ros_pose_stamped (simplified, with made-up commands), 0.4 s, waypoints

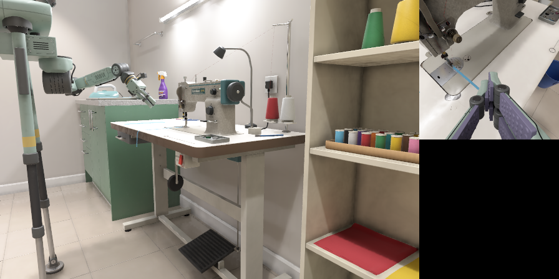R 637 -71 896, 46 -54 -71, -76 -65 0, 0. Base. Camera 116 -1450 923, 53 84 -15, 85 -53 -1
pose: {position: {x: 0.6375, y: -0.0708, z: 0.8965}, orientation: {x: 0.837, y: -0.389, z: 0.349, w: 0.161}}
gripper: {position: 0.0000}
base: {forward: 0.0000, left: 0.0000, turn_left: 0.000}

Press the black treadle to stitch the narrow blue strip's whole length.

pose: {position: {x: 0.6377, y: -0.0705, z: 0.8961}, orientation: {x: 0.838, y: -0.389, z: 0.348, w: 0.160}}
gripper: {position: 0.0001}
base: {forward: -0.0511, left: -0.0646, turn_left: 0.002}
